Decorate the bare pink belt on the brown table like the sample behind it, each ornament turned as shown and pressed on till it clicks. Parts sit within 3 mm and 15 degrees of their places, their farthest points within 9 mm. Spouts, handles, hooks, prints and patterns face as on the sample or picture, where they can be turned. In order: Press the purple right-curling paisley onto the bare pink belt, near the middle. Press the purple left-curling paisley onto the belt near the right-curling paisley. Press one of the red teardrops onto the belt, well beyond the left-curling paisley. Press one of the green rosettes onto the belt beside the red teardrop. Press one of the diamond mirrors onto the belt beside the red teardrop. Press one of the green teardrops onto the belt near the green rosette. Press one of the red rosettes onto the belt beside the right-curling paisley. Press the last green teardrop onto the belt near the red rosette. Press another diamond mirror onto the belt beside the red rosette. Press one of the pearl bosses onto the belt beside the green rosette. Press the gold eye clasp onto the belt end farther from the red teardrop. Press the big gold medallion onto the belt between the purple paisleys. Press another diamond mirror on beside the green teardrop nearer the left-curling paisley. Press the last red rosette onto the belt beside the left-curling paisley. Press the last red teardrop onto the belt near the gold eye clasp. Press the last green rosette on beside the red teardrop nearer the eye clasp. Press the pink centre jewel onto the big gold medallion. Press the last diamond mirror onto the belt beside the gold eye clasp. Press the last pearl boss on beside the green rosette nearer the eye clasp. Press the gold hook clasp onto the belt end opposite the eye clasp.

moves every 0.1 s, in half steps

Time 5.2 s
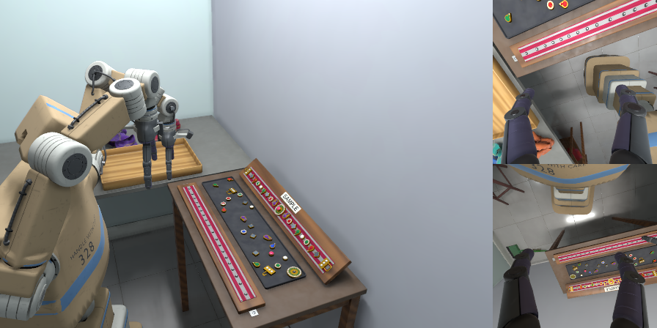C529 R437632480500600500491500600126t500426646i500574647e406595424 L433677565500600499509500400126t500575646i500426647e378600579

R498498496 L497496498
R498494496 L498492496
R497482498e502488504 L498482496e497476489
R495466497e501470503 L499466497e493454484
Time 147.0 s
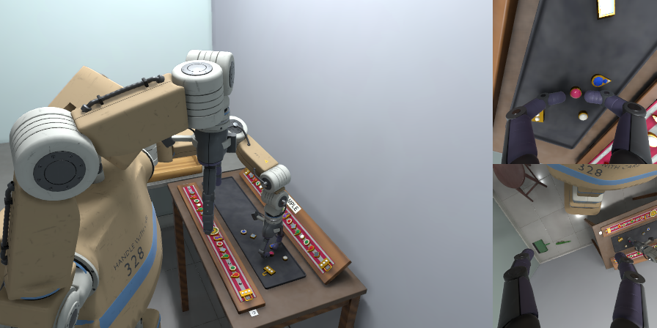C529 R484601399500600500505500600126t500426646i500574647e438557359 L524733511500600500561500579026t500522630i500479631e487631535

L498496499
hold
L498498499t500495501i500505500
L497504497
L498508499t500495500i500505500
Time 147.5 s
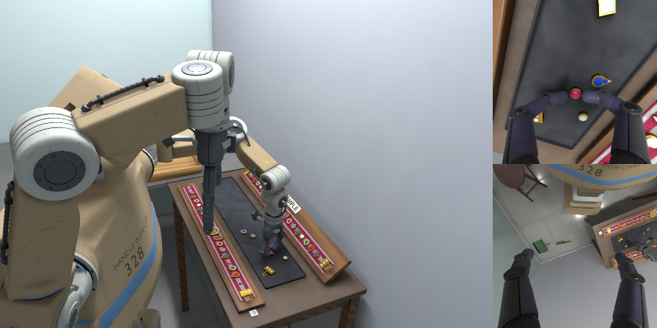C529 R484601399500600500505500600126t500426646i500574647e438557359 L524734511500600500561500579018t500518630i500483631e487631535

Lt500497500i500505500
Lt500497500i500505500
hold
Lt500499498i500505497
hold
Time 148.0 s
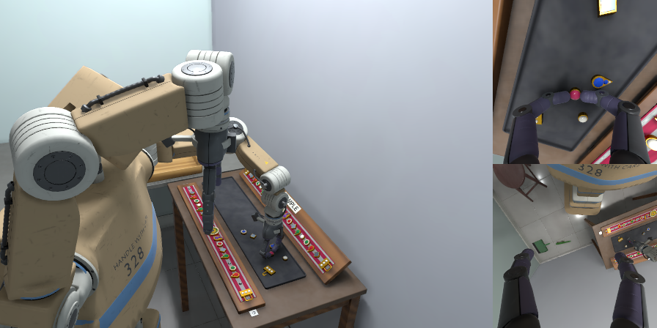C529 R484601399500600500505500600126t500426646i500574647e438557359 L524734512500600500561500579013t500516631i500486631e487632535

L497496497t500497498i500507497
L497484497
L496468499t500495498i500506498
L486458504i500507497
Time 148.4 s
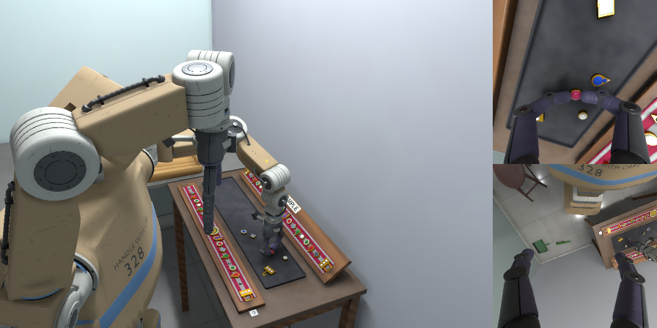C529 R485601399500600500505500600126t500426646i500574647e438557359 L524732512500600500561500579012t500516630i500487631e487630536

L472456511t500494497i500508496
L443462527i500509495
L414472540t500493496i500510494
L391484551t500492496i500511494e424488580
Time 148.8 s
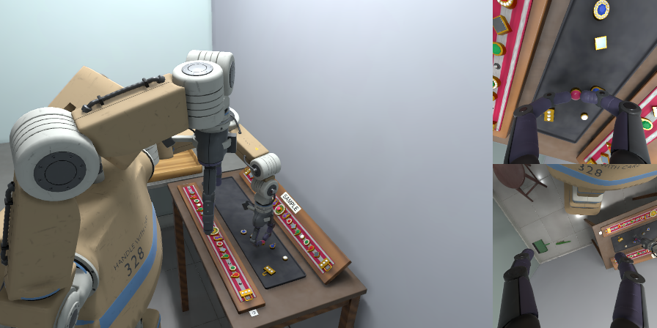C529 R485601399500600500505500600126t500426646i500574647e438557359 L516725516500600501561499579012t500516630i500487631e479626546

L377494558i500512494
L371498559499500502500t500491495i500513493
L373498557
L380498555i500514492
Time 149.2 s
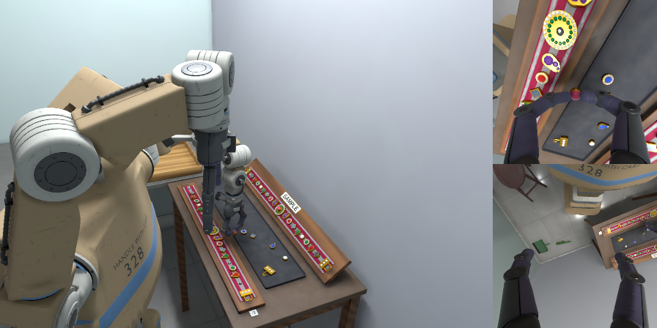C529 R484601399500600500505500600126t500426646i500574647e438557358 L488724529501600500561500579012t500516630i500487631e457627563

L395500550t500490494
L426502534
L458502519t500491494
L481500507t500491495
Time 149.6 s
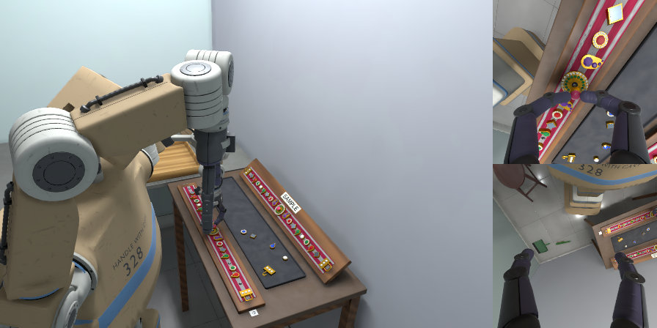C529 R484601399500600500505500600126t500426646i500574647e438557358 L472725537500600500561500579012t500516630i500487631e438630569

L493500502i500513493
hold
hold
hold
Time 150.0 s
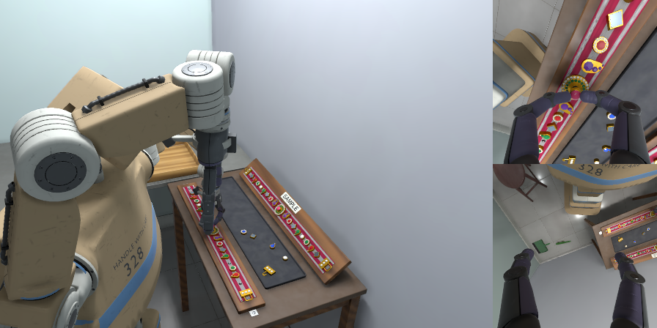C529 R485601399500600500505500600126t500426646i500574647e438557358 L472725538500600500561500579012t500515630i500487631e437630569

L500502497t500492495
L500508497
L498510499i500512493
L497508497
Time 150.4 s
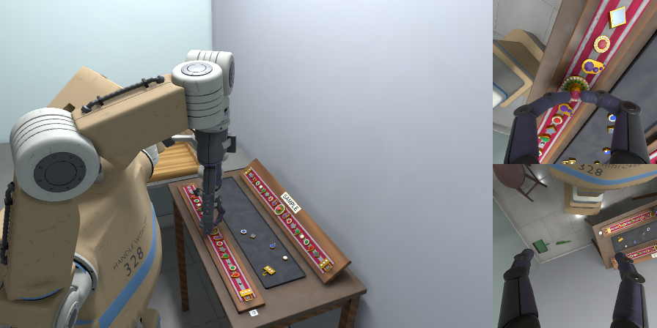C529 R484601399500600500505500600126t500426646i500574647e438557358 L472727537500600500561500579012t500516630i500487631e438630569

L497508497
L498508499
L498512499
L498520499t500491495i500514492
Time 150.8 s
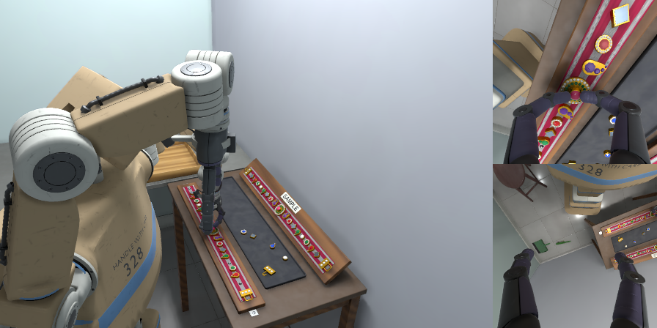C529 R484601399500600500505500600126t500426646i500574647e438557359 L472729537500600500561500579012t500516629i500486630e439630569

Lt500489494i500517491
L498514499t500485493i500523488
Lt500483492i500525486
Li500526485
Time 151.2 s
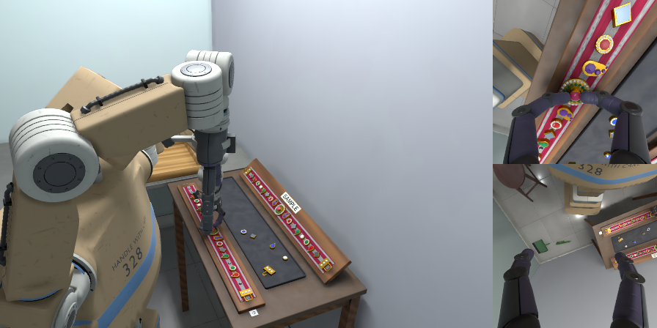C529 R484601399500600500505500600126t500426646i500574647e439557359 L472729537500600500561500579013t500516628i500486628e439630569

Lt500487494i500521490
L498504499t500496498i500508497
L498494499t500501500i500500501
L498488499t500503500i500497500
L501482498t500504500i500496500
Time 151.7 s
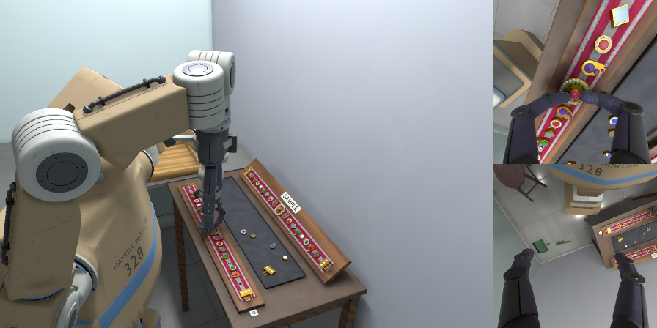C529 R485601400500600500505500600126t500426646i500574647e439557359 L472728538500600500561500579016t500517628i500485629e439630569

L508478496t500503500
L520478496500498500500t500502501i500497501
L548482496500494500500i500497501
L578486495500492500500t500501501
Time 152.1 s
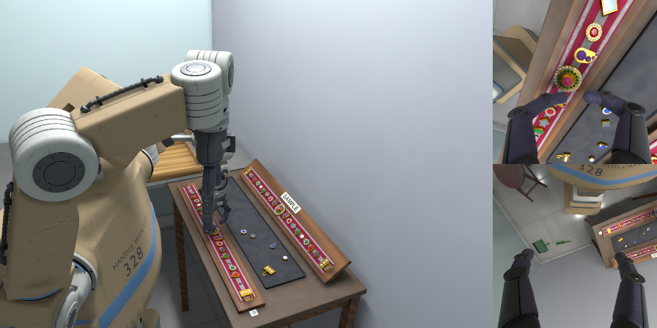C529 R484601399500600500505500600126t500426646i500574647e438557358 L479725537500600500559500581022t500520629i500481630e442629568

L599492492500490500500t500501501i500498501
L607496491501490498500
L601502492501490498500
L590510493501492498500
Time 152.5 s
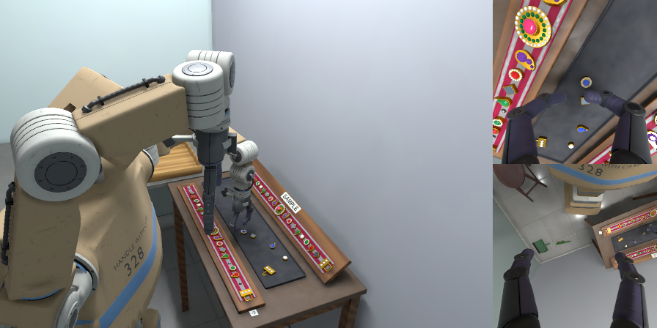C529 R485601399500600500505500600126t500426646i500574647e438557358 L501725536500600500553500585024t500521630i500480630e460628561

L562522495501494498500
L537532497501496498500
L518530497
L511524493
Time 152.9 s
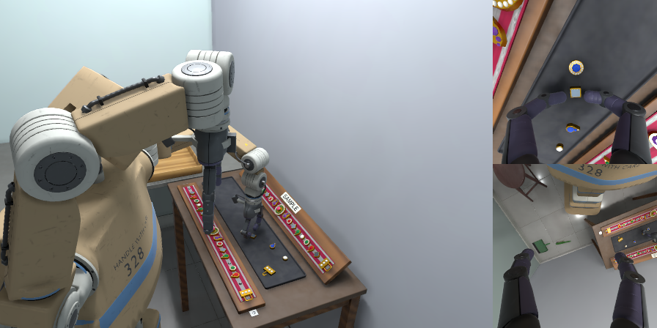C529 R484601399500600500505500600126t500426646i500574647e438557358 L508732535500600500551500586024t500521630i500480630e469630556

L505510494
L500502497
hold
hold
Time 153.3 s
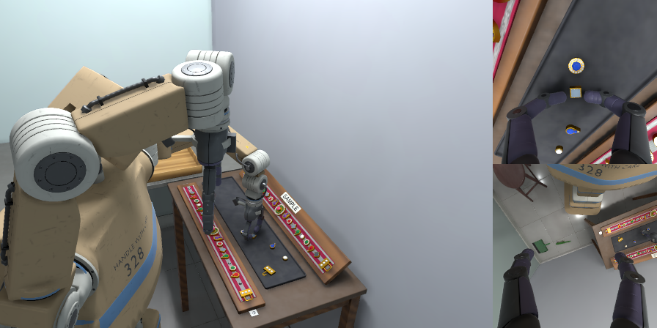C529 R484601399500600500505500600126t500426646i500574647e438557358 L509733535500600500551500586024t500521630i500480630e470631555

hold
L498502499500498500500t500494500i500505500
L500506500
L498506499500498500500
L497500500t500497500i500505500
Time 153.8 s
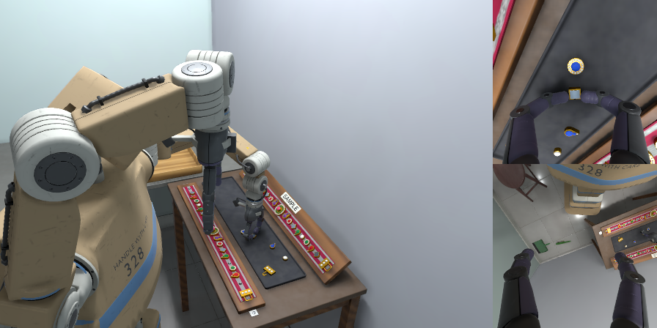C529 R485601399500600500505500600126t500426646i500574647e438557358 L509735535500600500550500586015t500516630i500484630e470632554

Li500504500
Lt500498500
Lt500499499i500504498
Lt500499498i500505497
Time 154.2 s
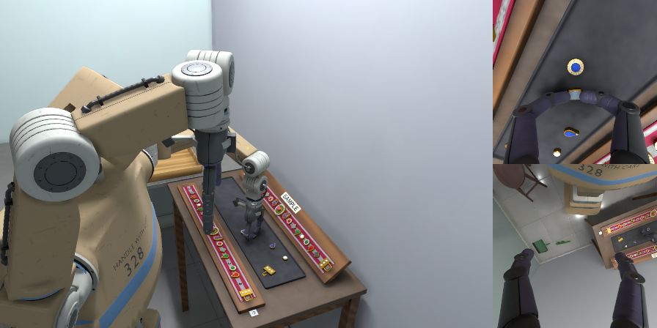C529 R484601399500600500505500600126t500426646i500574647e438557358 L509734535500600500550500587012t500515630i500486631e470632555

L497496497t500497498i500506497
L497492497t500496498i500506497
L498484499t500495498i500507497
L498474496t500495497
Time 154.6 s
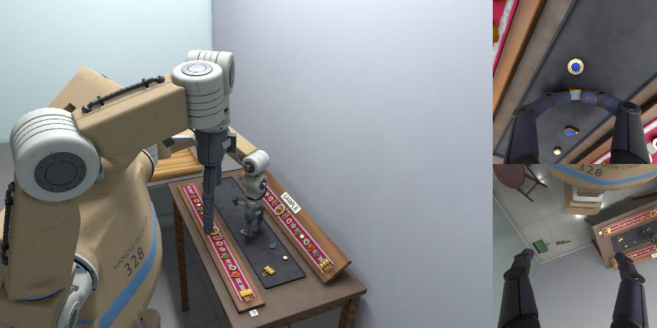C529 R484601399500600500505500600126t500426646i500574647e438557358 L509733535500600500550500587012t500515630i500487630e469632555

L497464485t500494497i500509496
L493460468500498500500i500510495
L485468435500496500500t500493496
L479476401500494500500t500492496i500511494
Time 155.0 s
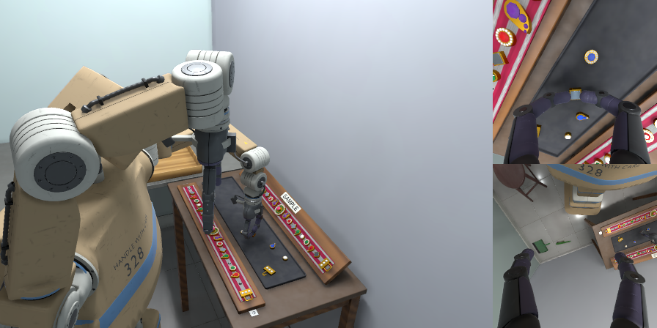C529 R484601399500600500505500600126t500426646i500574647e438557358 L507726526501600500548500588012t500515630i500487631e470629555

L473486372500492500500t500492495i500512493
L471492355500492500500t500491495i500513493
L471498349499492502500i500514493e575510414
L470498356499490502500t500490494i500515492e572506406
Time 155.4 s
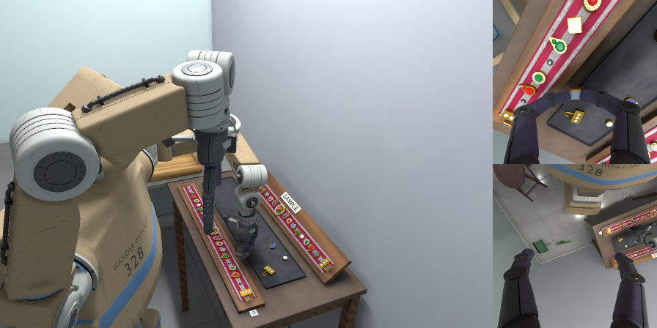C529 R485601399500600500505500600126t500426646i500574647e438557359 L502725497500600501543499590012t500515630i500487631e482631542

L471498368499490502500
L475500384500492500500t500491495i500514492
L483502418i500513492e533504428
L489504451497498500500t500492495i500512493e518494455
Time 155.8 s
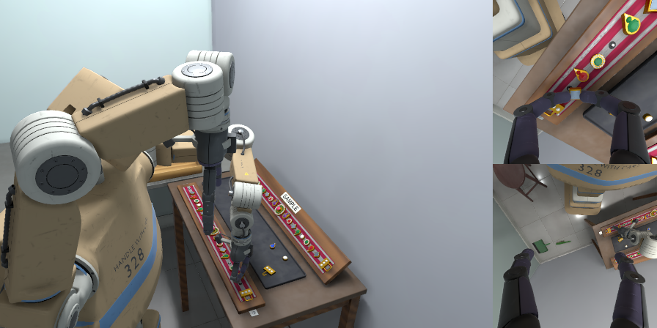C529 R484601399500600500505500600126t500426646i500574647e438557358 L498726476500600501539499592011t500515630i500487631e493632523

L494504479497498500500e508490478
L497502495e502496494
Lt500493496
Li500511494
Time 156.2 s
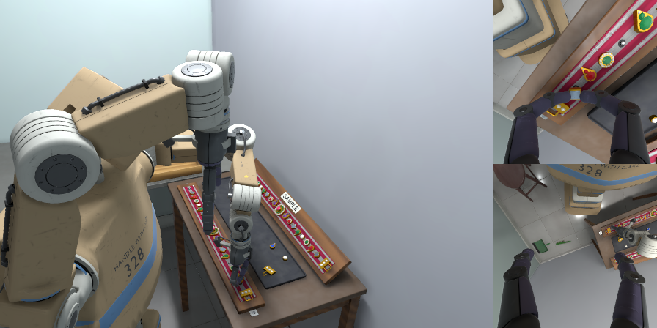C529 R484601399500600500505500600126t500426646i500574647e438557358 L497727474500600500539500592011t500515630i500487631e494631520

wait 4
L497498500
hold
L497498500
hold
hold
L498502499
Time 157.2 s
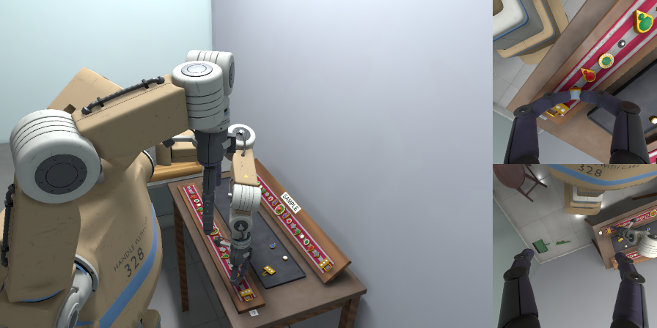C529 R484601399500600500505500600126t500426646i500574647e438557358 L497727475500600500539500592011t500515630i500487631e494631521

L498508499
L498510499
L498510499
L497508500
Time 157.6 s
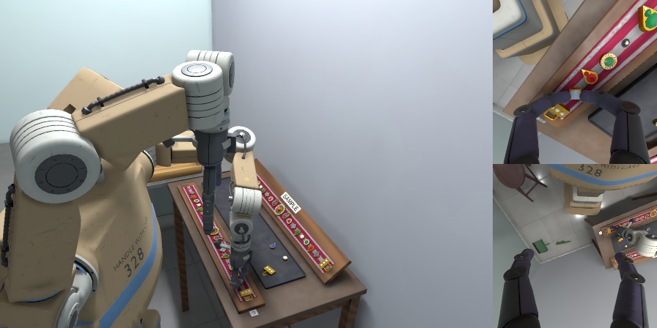C529 R484601399500600500505500600126t500426646i500574647e438557358 L497730474500600500539500592011t500515630i500487631e494633520

L497510500
L497514500
L498518499
L497516500t500491496i500513494
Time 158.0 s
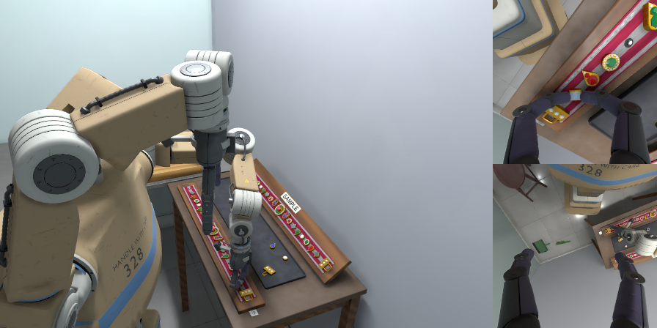C529 R484601399500600500505500600126t500426646i500574647e438557358 L497731474500600500539500592012t500516628i500486629e494634520

Lt500488494i500519490
Lt500484492i500524486
Lt500483491i500525485
Lt500487494i500520489
L497504500t500496498i500508497
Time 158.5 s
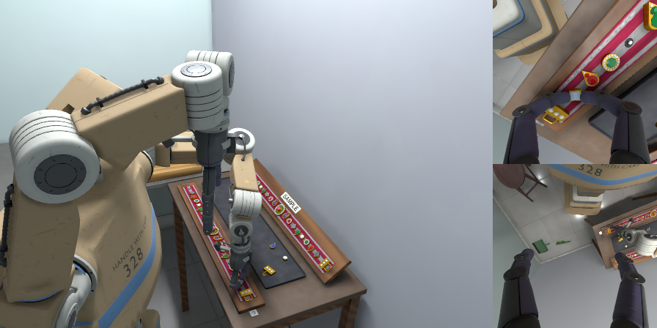C529 R484601399500600500505500600126t500426646i500574647e439557359 L497731474500600500539500592012t500515628i500486629e494634520

L497494500t500501500i500499500
L497488500t500503500i500497500
L499482502t500505500i500495500
L506478505500496500500t500504500i500495500
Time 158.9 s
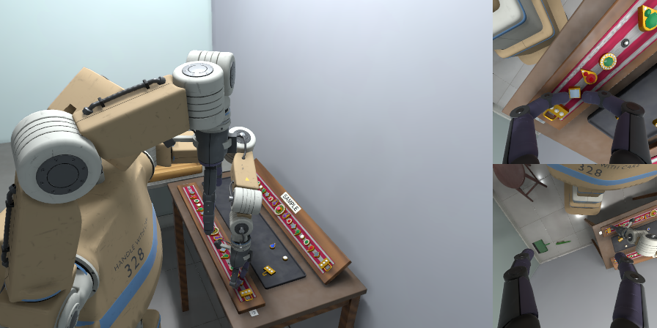C529 R485601399500600500505500600126t500426646i500574647e438557358 L498729475500600500538500592019t500519629i500484629e494633521

L515478513500490500500t500502501i500496501
L537482531500476500500t500501501i500497501
L559486551500462500500
L576490565500452500500
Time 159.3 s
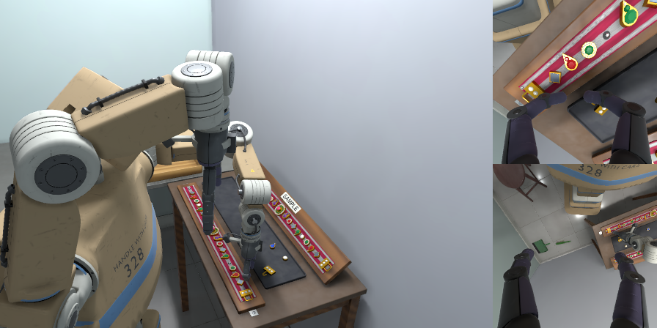C529 R484601399500600500505500600126t500426646i500574647e438557358 L507726482500600500519500598024t500521630i500480630e492631526

L584494571500448500500
L588496575501446498500
L587498574501446498500
L579502567501450498500
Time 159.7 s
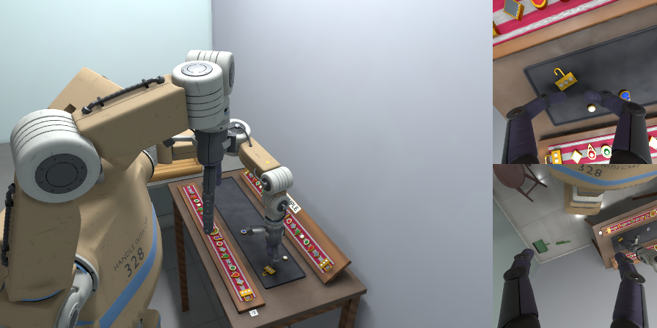C529 R484601399500600500505500600126t500426646i500574647e438557358 L523726496499600500486500599024t500521630i500480630e490631530

L569508558501456498500
L549518539501470498500
L529524522501482498500
L515524510
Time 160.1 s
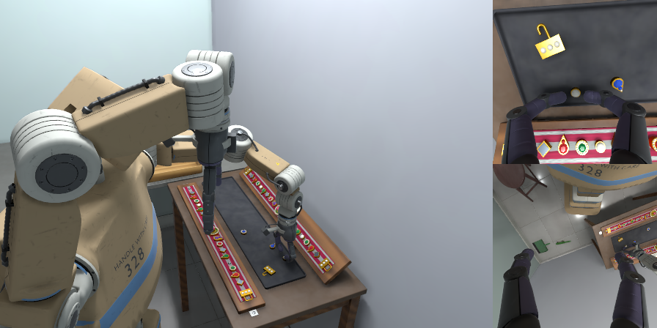C529 R485601399500600500505500600126t500426646i500574647e438557358 L534730505499600499463500593024t500521630i500480630e492634526

L509518505
L503510500
hold
hold
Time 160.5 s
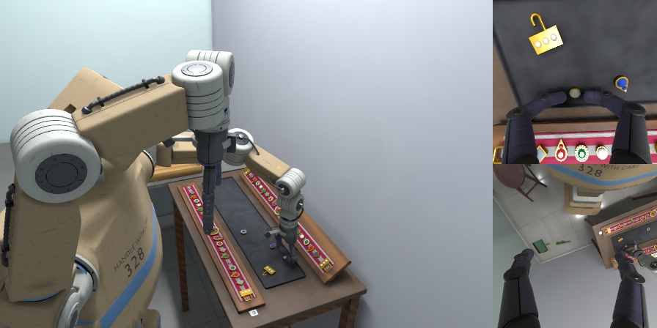C529 R484601399500600500505500600126t500426646i500574647e438557358 L536733506500600500462500593024t500521630i500480630e492636524

hold
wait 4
L497502497t500494500i500504500
L496506499
L496504499i500504500
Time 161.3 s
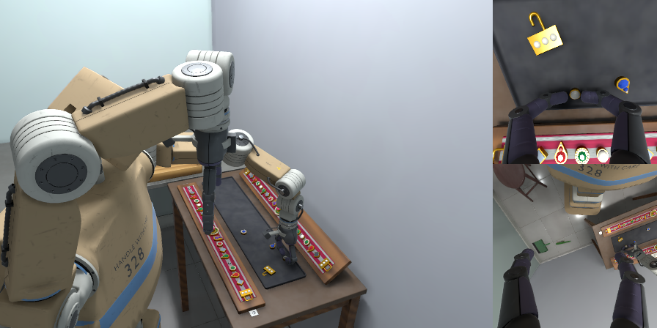C529 R484601399500600500505500600126t500426646i500574647e438557358 L536734506500600500462500593016t500516630i500483630e492637524

Lt500497500i500504500
Li500504500
Lt500498500i500504500
Lt500497500i500504500
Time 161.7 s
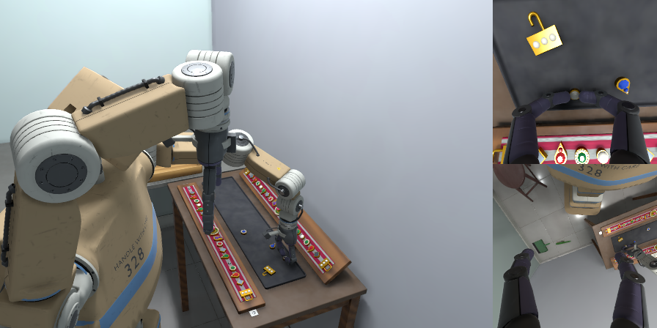C529 R484601399500600500505500600126t500426646i500574647e438557358 L536734506500600500462500593012t500514630i500486631e492637524

Lt500496497i500509496
L498486499t500490493i500517489
L496474499t500486490i500522484e502480501
L487462497500494500500t500487491i500521486
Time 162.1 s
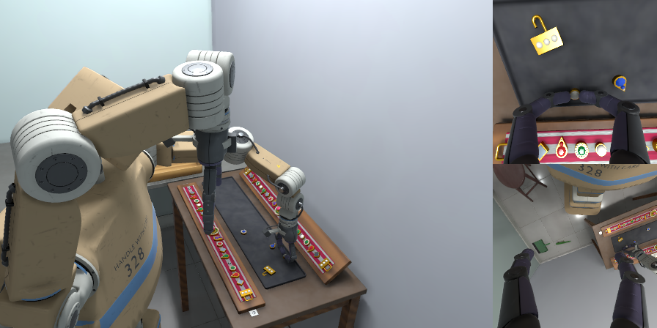C529 R485601399500600500505500600126t500426646i500574647e438557358 L536731506500600500462500593011t500514630i500486631e492635525

L474460494500488500500t500486491
L448466487500474500500t500487491i500520487
L422476484500460500500t500487492i500519488
L401486481500448500500t500488492i500518489
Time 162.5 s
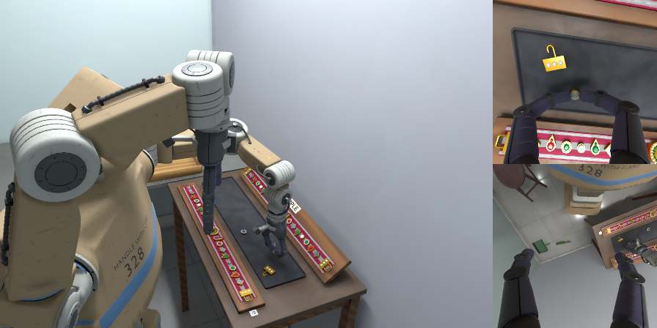C529 R484601399500600500505500600126t500426646i500574647e438557359 L524726504501600500443500582011t500514630i500486631e488632534

L390494478500442500500
L385496475500440500500t500489493i500517490e475502536
L382498475499438502500e482494524
L393500477499444502500i500516490e487494518
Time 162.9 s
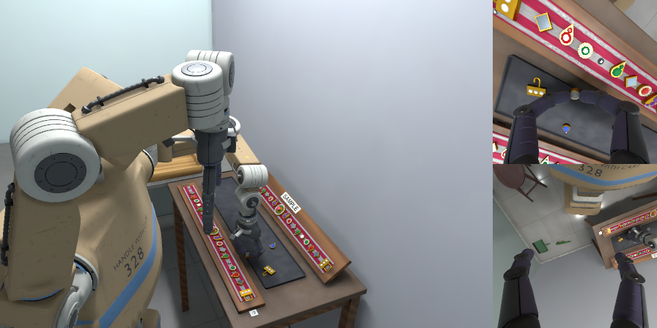C529 R484601399500600500505500600126t500426646i500574647e438557358 L501725499501600500414501551011t500514630i500486631e482632542

L406502481499450502500e496494505
L432502484499464502500i500516491
L458504491500478503500
L480504496
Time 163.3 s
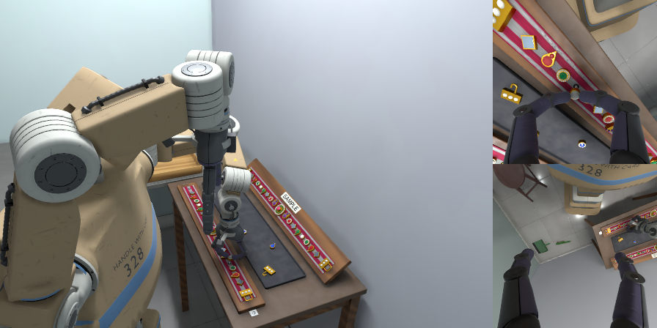C529 R484601399500600500505500600126t500426646i500574647e438557358 L489727497500600500405500531011t500514630i500486631e482632543

L494504498
hold
L498498499
hold
hold
